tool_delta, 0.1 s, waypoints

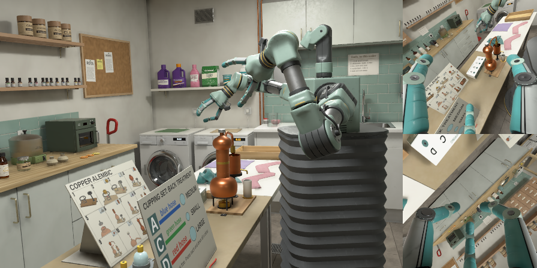R -6 149 1891, -77 64 3, -64 -77 -8, 44, tips 0 -30 146, 26 15 146, -26 15 146. L 139 0 1328, -40 40 82, 86 -14 49, 142, tips 0 82 147, 71 -41 147, -71 -41 147. Base. Camera 569, -1 13 99, 100 4 0

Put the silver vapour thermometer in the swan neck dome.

R428512539499502473501i499500500m501500500 L500500500500500500500 B500500500
